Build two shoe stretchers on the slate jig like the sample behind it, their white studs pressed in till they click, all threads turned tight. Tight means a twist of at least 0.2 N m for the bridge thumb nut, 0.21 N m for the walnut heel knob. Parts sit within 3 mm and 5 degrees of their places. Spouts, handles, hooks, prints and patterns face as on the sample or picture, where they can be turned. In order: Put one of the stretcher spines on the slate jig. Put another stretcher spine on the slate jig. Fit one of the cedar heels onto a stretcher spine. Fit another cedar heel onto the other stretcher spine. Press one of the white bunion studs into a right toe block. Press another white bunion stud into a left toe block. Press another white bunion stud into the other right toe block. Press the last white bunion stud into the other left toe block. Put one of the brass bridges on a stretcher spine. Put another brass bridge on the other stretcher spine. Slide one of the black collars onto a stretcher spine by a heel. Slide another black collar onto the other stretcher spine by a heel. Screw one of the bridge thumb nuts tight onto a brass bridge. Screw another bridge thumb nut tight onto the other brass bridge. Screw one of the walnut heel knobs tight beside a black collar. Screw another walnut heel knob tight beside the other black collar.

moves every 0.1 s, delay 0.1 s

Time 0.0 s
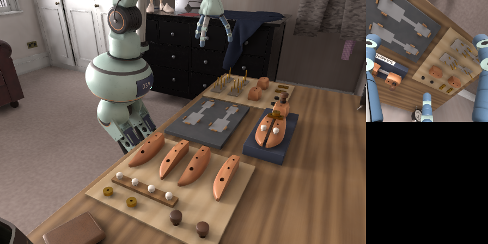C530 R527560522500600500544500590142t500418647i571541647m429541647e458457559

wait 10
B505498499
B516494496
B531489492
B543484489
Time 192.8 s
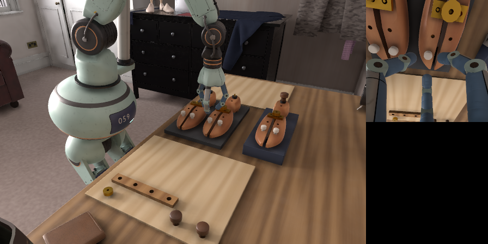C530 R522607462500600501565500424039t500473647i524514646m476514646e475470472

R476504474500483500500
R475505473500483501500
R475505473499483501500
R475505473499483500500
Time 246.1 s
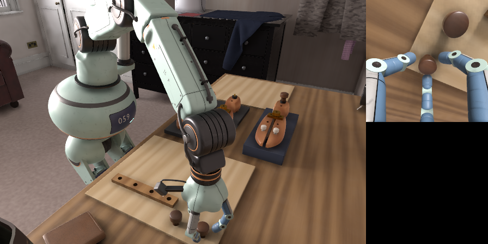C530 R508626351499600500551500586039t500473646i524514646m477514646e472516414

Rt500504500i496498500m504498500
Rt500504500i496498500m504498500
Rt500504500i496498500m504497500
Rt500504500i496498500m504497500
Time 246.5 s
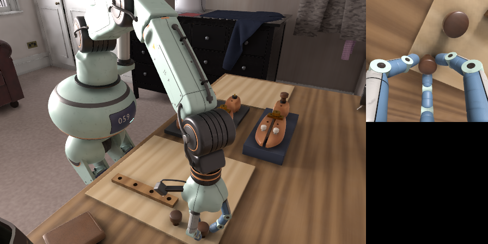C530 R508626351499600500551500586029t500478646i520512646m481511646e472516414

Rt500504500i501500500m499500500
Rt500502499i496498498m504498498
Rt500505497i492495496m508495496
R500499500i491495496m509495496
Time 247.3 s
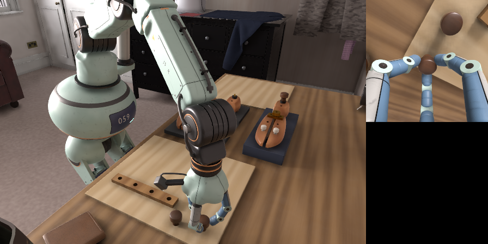C530 R509621353499600500543500590025t500480646i518510646m482510646e472512416

R512488543500483500500
R513492548500483500500
R513494547500483500500
R513493547501483500500
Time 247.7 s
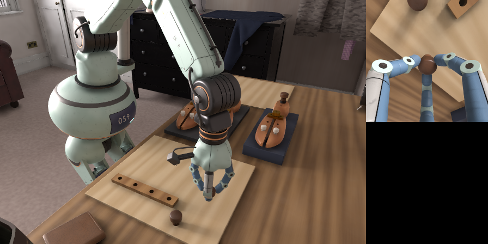C530 R515616372500600499519501598025t500480646i518510646m482510646e475499426

R513493548501483500500
R513494547501483500500
R513494547501483500500
R513493548500482500500
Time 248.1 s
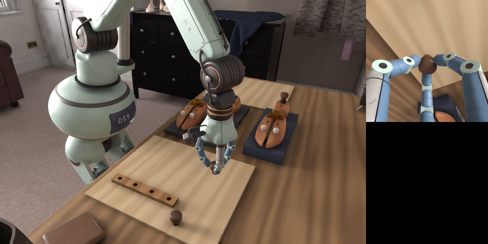C530 R521613393500600500492500600025t500480646i518510646m482510646e477490437

R513493547500483500500
R513494548501483500500
R513494547501483500500
R513494546501483500500m509497496
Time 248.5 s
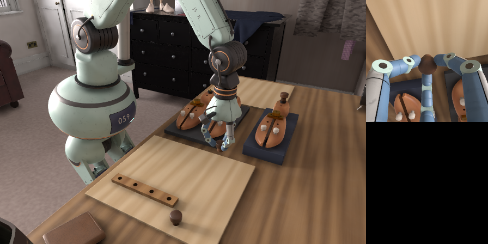C530 R527610414500600499466501594025t500480646i518510646m482510646e479483448

R513494547501483500500
R513493548500483500500
R512493547500483500500
R512494547501483500500
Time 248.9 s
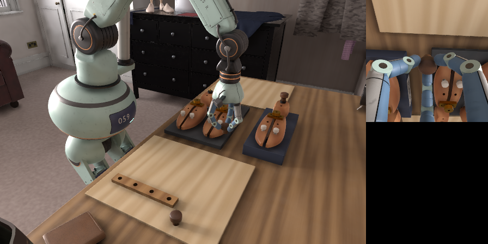C530 R533607435500600499443501582025t500480646i519510646m483510646e481479459

R513494547501483500500
R514493547501483500500
R513494547501483500500
R512494547500483500500
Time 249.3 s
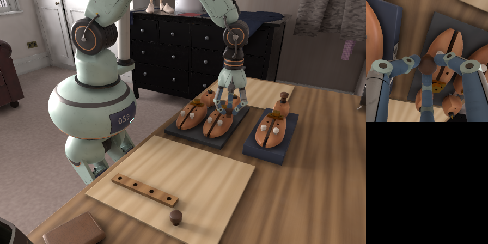C530 R540604456500600500423500564025t500480646i519510646m483510646e482476469

R513494546500483500500
R513493547501483500500
R513494547501483500500i491497497
R513494547501483500500
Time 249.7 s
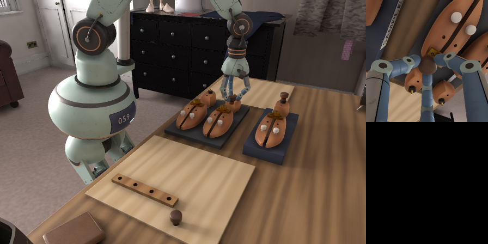C530 R545602474500600499410500544025t500480646i519510646m483510646e484476478

R513494547501483500500
R513494546501483500500
R512497544500483500500
R510502538500484500500
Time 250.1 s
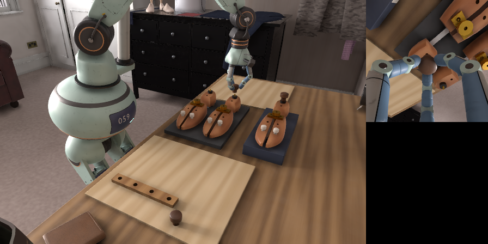C530 R552599497500600500401500516025t500480646i518511646m483510646e487478487

R507509524501487500500
R503514509501492500500
R501509501501496499500
hold
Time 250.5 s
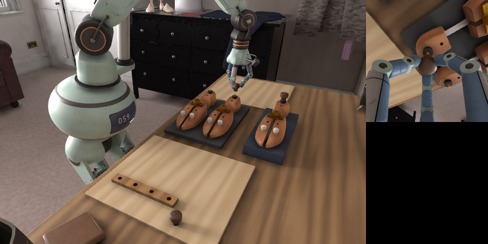C530 R554603506500600500400500499025t500480646i518511646m483510646e491482492

hold
R500500500
R500501500
R499504500
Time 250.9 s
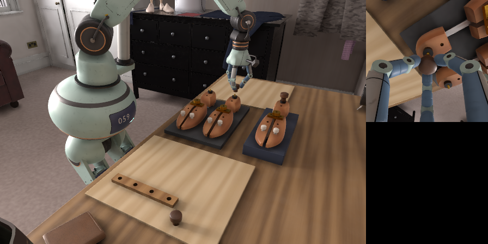C530 R554603506500600500400500499025t500480646i518511646m483510646e491482492

R499506500
R499507500
R499506500
R500506500
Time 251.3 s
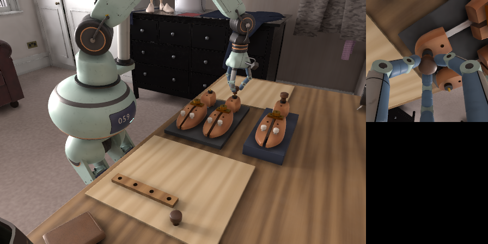C530 R554606506500600500400500499025t500480646i518511646m483510646e492483492

R500505500
R500503500
hold
hold
R500501500500524500500
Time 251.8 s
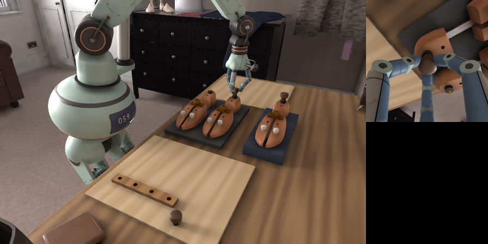C530 R554607506500600500400500499025t500480646i518510646m483510646e492483493

R500501500500547500500
R500501500500553500500
R500501500500554500500
R500501500500555500500
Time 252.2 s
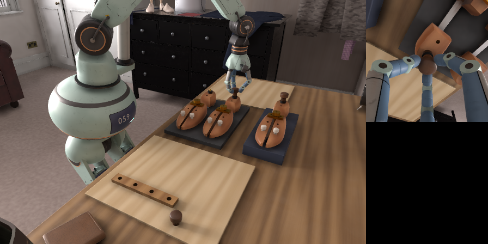C530 R554608506501600500414501551025t500480646i518510646m483511646e492483493

R500501500500555500500
R500501500500554500500t500504499i490498496m508496497
R500501500500554500500
R500501500500554500500
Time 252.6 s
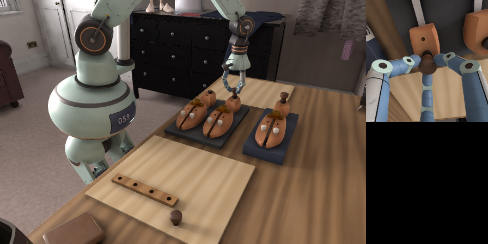C530 R554608506501600499481501598025t500480646i518510646m483510646e492484493

R500501500501555500500
R500501500501555500500
R500501500500556500500
R500501500500555500500
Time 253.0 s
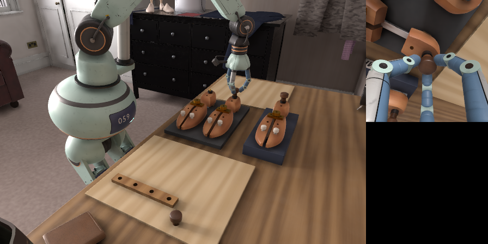C530 R554608506500600500560500580025t500480646i518510646m483510646e492483493

R500501500500555500500
R500501500500554500500
R501501500500554500500
R501501500500555500500
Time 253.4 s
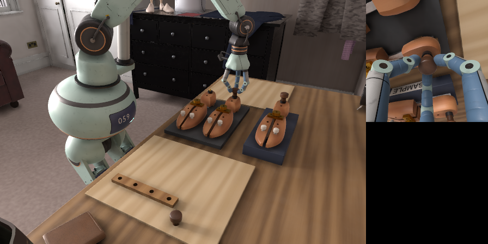C530 R554608506500600499600500509025t500480646i518510646m483510646e492484493

R500501500500554500500
R500501500500555500500
R500501500500555499500
R500501500500555499500
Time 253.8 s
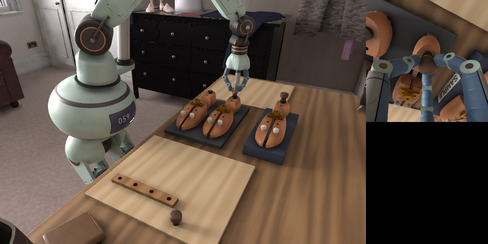C530 R554608506499600499574500433025t500480646i518510646m483510646e493484493

R500501500500555500500
R500501499500555500500
R500501500500555500500
R500501500500555500500
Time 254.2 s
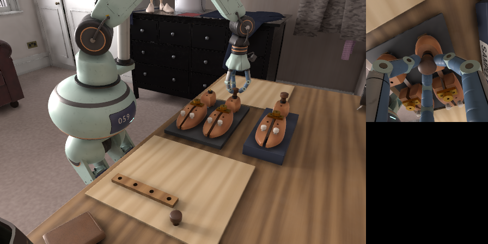C530 R554608506500600500500500400025t500480646i518510646m483510646e493484493

R500501500500555500500
R500501500500555500500
R500501499500551500500
R500501500500531500500
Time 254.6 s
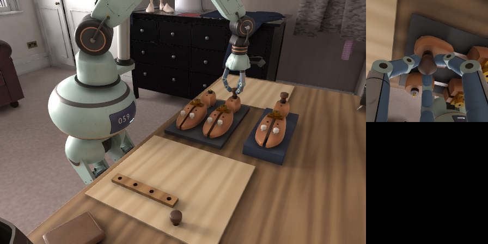C530 R554608506500600500426500433025t500480646i518510646m483510646e493484493

R500501500500511500500
hold
hold
R500501500500498500500t500502499i495499498m504498498
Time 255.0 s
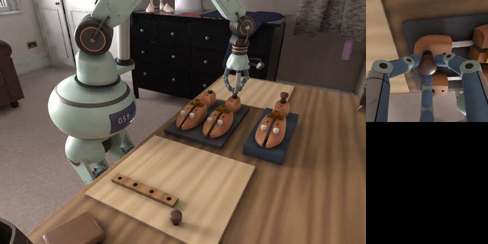C530 R554608506500600500410500456025t500480646i518510646m483510646e493484493

R500501500500493500500t500499500i499500500m501500500
R500501500500475500500t500498500i502501500m498501500
R500501500500457500500t500496500i504502500m497502500
R500500500500451500500t500495500i505502500m495503500
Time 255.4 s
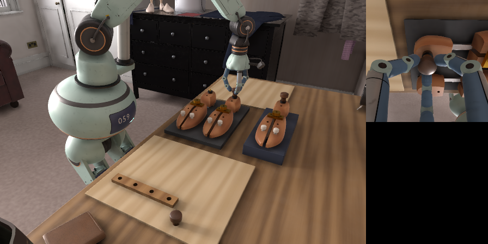C530 R554608506500600500419500441028t500478646i519511646m481510646e493484493

R500499500500450499500t500495500
R500499500500449499500
R500500500500449500500
R500500500500449501500
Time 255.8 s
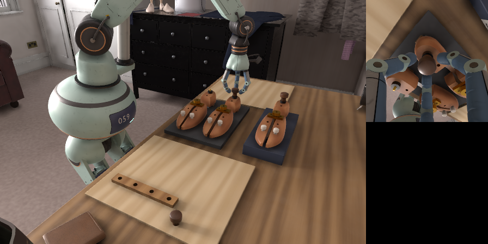C530 R554608506501600500482500402038t500473646i523513646m477513647e492484493

R500500499500449500500
R500500499500449500500
R500500500500449500500
R500500500500449500500
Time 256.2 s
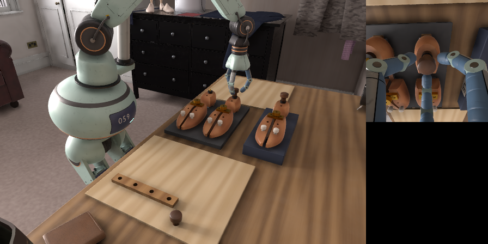C530 R554608506500600500557500418039t500472646i524513646m476513647e493484493

R500500500500448500500
R500500500500449500500
R500500500500450500500
R500500500500449500500
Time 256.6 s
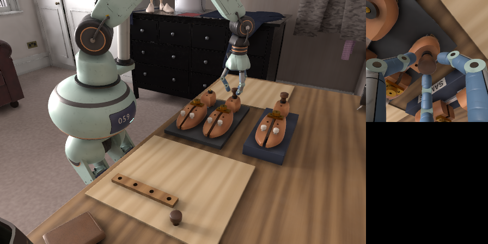C530 R554608506500600500598500481039t500472646i524513646m476513647e493484493

R500500500500449500500
R500500500500449500500
R500500500500449500500
R500500499499449500500
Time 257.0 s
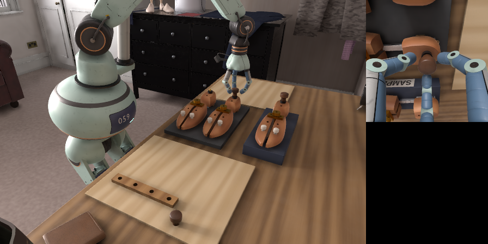C530 R554608506500600500588500547039t500472646i524513646m476513647e492484493

R500500499499450500500
R500500500500449500500
R500500500500449500500
R500500500500449500500
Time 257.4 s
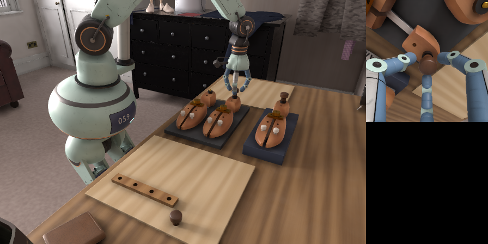C530 R554608506500600500520500598039t500472646i524513646m476513647e492484493

R501500501500449500500
R501500501500449500500
R500500500500449500500
R500500500500449500500
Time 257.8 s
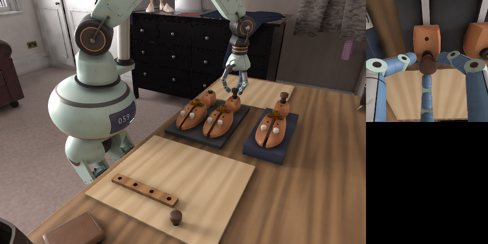C530 R554608506500600500446500584039t500472646i524513646m476513647e493484493

R500500500500449500500
R500500500500450500500
R500500500500452500500
R500500501500470500500
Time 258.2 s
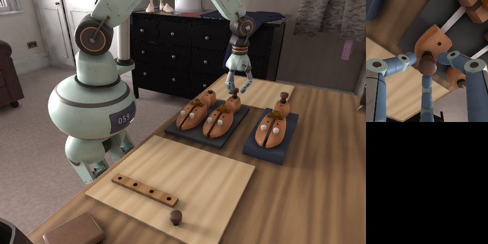C530 R554608506500600500402500522039t500472646i524513646m476513647e493484493

hold
hold
R501500499500500499500
hold
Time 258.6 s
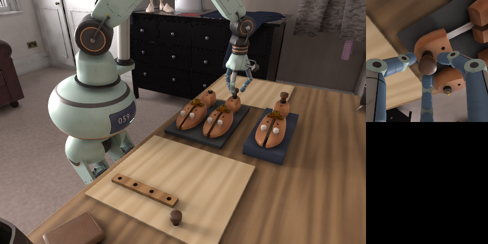C530 R554608506500600500400500495039t500472646i524513646m476513647e493484493

R500500500
Rt500505500i495498500m505497500
Rt500511500i490495500m510494500
Rt500511500i490495500m510495500
